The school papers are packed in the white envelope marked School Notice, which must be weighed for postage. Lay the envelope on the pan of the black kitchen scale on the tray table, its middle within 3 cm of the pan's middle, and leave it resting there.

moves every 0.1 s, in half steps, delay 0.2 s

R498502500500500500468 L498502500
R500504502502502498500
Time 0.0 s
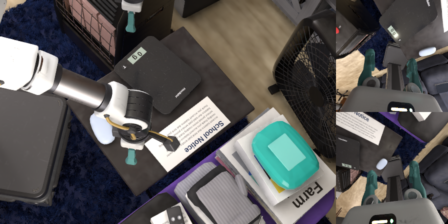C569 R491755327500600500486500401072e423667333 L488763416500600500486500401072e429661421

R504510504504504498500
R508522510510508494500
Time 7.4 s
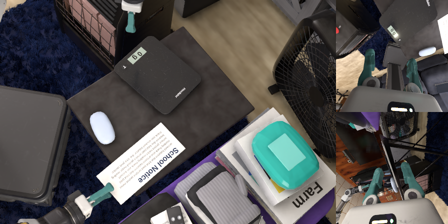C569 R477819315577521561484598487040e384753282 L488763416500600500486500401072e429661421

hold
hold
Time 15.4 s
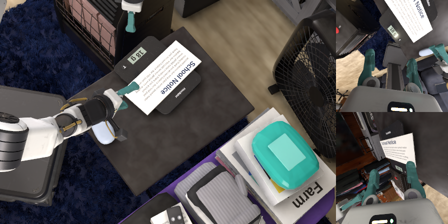C569 R487789373560555558461584462060e433699308 L488763416500600500486500401072e429661421

hold
hold
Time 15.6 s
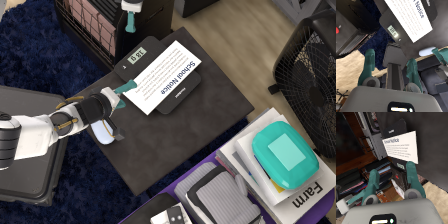C569 R486785372560555558461584462060e431693307 L488763416500600500486500401072e429661421

hold
hold
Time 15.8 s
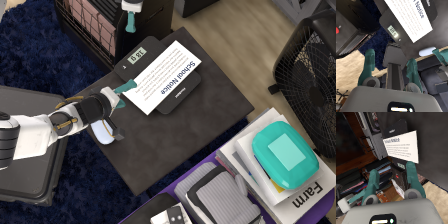C569 R486785372560555558461584462060e431693307 L488763416500600500486500401072e429661421

hold
hold
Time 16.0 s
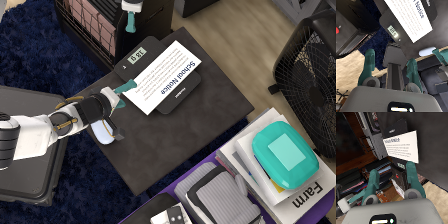C569 R486785372560555558461584462060e431693307 L488763416500600500486500401072e429661421

hold
hold
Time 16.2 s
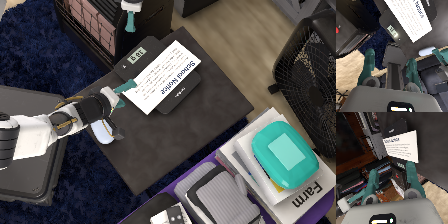C569 R486785372560555558461584462060e431693307 L488763416500600500486500401072e429661421

hold
hold
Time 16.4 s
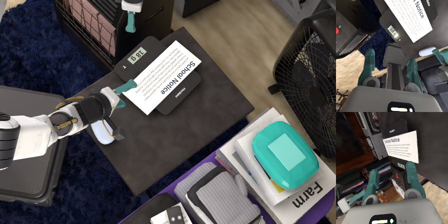C569 R486785372560555558461584462060e431693307 L488763416500600500486500401072e429661421

hold
hold
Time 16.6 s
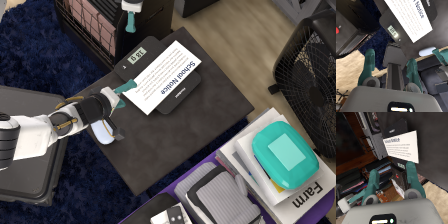C569 R486785372560555558461584462060e431693307 L488763416500600500486500401072e429661421

hold
hold
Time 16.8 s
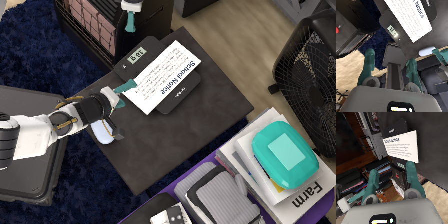C569 R486785372560555558461584462060e431693307 L488763416500600500486500401072e429661421

hold
hold
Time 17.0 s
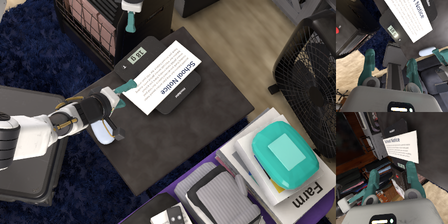C569 R486785372560555558461584462060e431693307 L488763416500600500486500401072e429661421

done
